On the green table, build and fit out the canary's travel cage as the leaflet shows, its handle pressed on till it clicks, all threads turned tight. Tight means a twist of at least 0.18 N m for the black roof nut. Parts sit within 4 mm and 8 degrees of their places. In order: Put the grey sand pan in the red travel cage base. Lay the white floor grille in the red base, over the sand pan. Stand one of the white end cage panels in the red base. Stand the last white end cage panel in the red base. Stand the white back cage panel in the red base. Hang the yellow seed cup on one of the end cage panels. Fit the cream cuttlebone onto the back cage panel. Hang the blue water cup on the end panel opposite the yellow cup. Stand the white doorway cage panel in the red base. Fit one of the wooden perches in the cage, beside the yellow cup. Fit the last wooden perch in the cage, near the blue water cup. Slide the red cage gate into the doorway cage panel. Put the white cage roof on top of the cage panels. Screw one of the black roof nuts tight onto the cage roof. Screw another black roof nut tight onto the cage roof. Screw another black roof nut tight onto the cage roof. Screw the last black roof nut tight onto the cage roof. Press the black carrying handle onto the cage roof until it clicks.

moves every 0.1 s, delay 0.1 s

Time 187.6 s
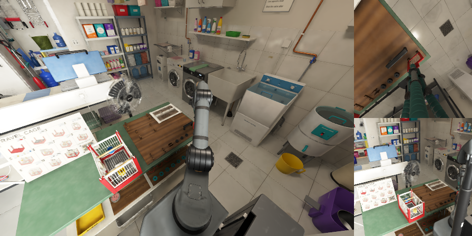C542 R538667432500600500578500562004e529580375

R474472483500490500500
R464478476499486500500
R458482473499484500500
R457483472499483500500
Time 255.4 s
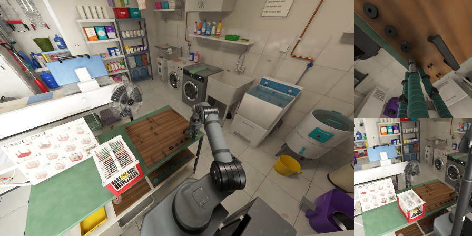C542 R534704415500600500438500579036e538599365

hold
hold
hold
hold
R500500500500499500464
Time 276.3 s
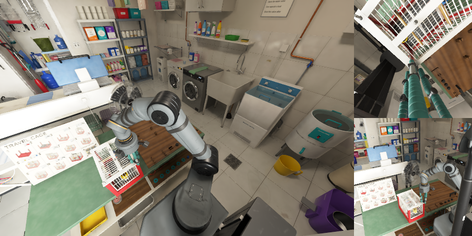C542 R437658333500600500426500568031e487555320

R501500500500444500500
R500500500500444500500
R499500500500445500500
R499500500500445500500
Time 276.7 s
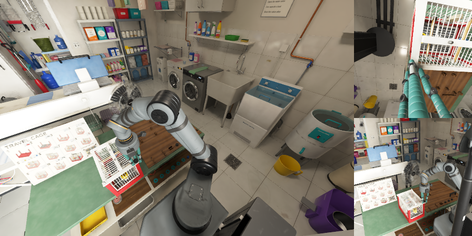C542 R437658333500600500401500490031e487555320

R501500500500448499500
R500500500500467500500
hold
R500500500501499500500
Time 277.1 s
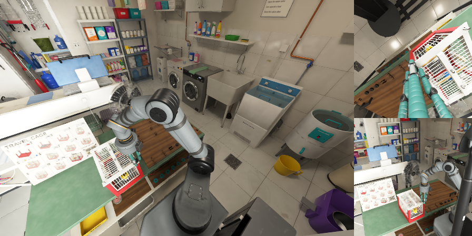C542 R437658333500600500430500428031e486554321

hold
hold
R500500500500500500469
hold
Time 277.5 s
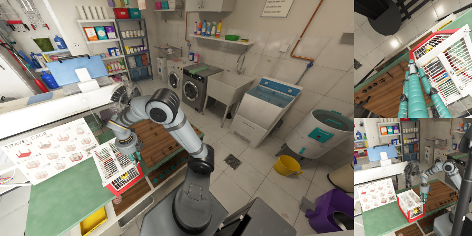C542 R437658333500600500431500428031e486553320

hold
hold
hold
hold
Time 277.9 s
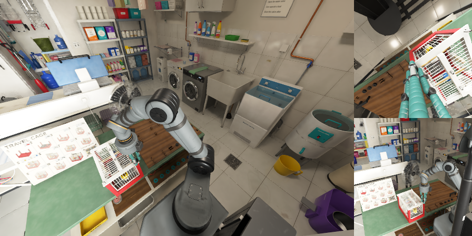C542 R437658333500600500431500428024e486553320

R500500500500504500500
R500500500500523500500e502504499
R500500500500544500500
R500500500500554500500
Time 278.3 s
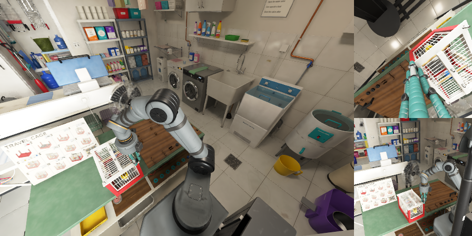C542 R437658333500600500421500438023e487554320

R500499500500556500500
R500499500500556500500
R500499500500555500500
R500499500500556500500e502504499
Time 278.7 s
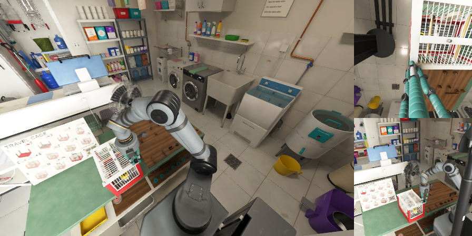C542 R437658333500600500401500516023e487555320

R501499500500556500500
R501499500500556500500
R501499500500556500500
R501499500500556500500
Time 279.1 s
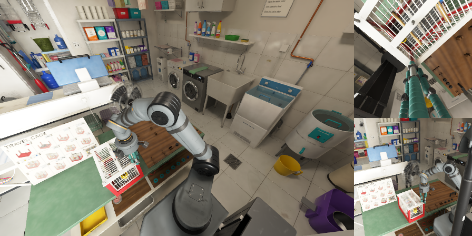C542 R437658333500600500446500584023e487556320

R501499500500555500500e504505498
R501499500501556500500
R501499500501556500500
R501499500500555500500
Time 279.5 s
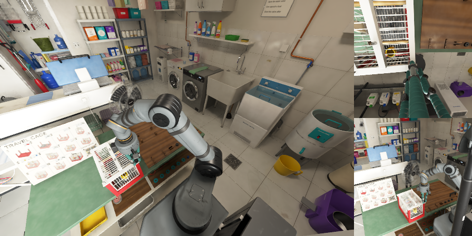C542 R437658333500600500526500597023e488558319

R501499499500555500500
R501499499500556500500
R501499499500556500500e503505497
R501499499500556500500
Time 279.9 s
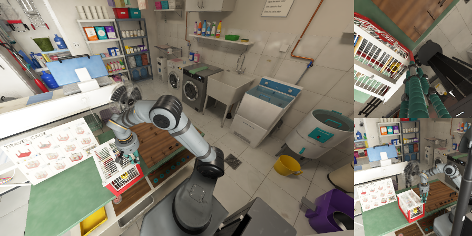C542 R437658333500600500589500545023e489559319

R501499499500556500500
R501499499500556500500
R501499499500555500500
R501499499500555500500e502507497
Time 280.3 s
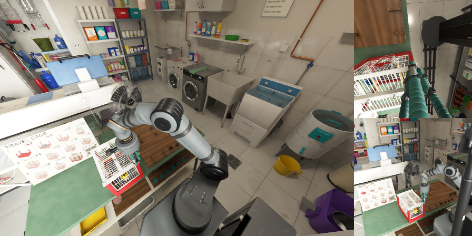C542 R437658333500600500593500464023e489561318

R501499499500556500500
R501499499500556500500
R500499499500555500500
R500499499500556500500
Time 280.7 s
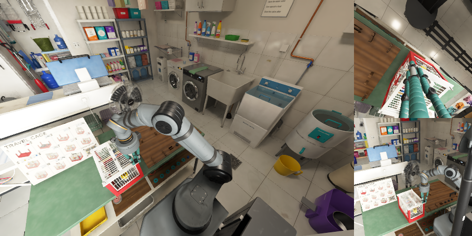C542 R437658333500600500536500407023e490563317

R500499499500552500500
R500499499500532500500
R500499499500511500500
hold
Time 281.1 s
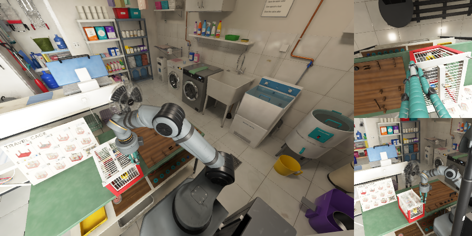C542 R437658333500600500468500405023e490564316

hold
R500499499500500499510
R500499499500500499508
R500499499500500500500
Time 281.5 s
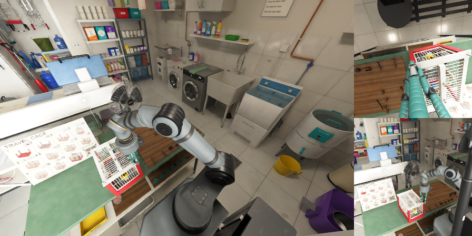C542 R437658333500600500466500406025e490564316

hold
R501500501500496500500
R500500501500477500500e500501500
R500500500500456500500
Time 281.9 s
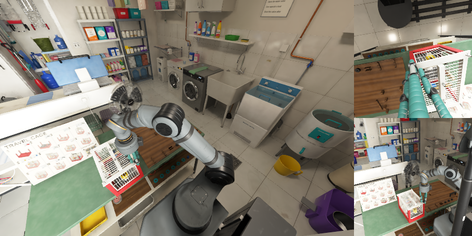C542 R437658333500600500468500405031e490564316

R500500500500446500500
R500500500500445500500
R500500500500445500500
R500500500500444500500
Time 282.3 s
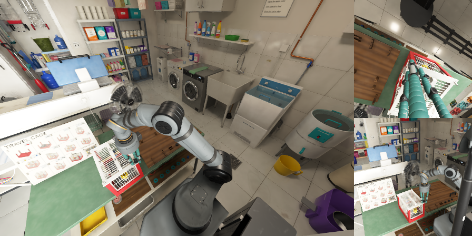C542 R437658333500600500540500408031e490562317

R500500500500444500500e499498501
R500500500500444500500
R501500500500445500500
R500500500500444500500
